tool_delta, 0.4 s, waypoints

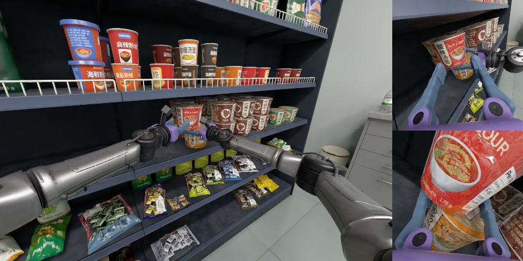R -13 239 750, -67 -6 74, 71 -35 61, 100. L -69 178 577, 35 -1 94, 94 0 -35, 54. Camera 357, 0 34 94, 100 0 0

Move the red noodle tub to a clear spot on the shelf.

R502501496500503502500 L497503517500501500500
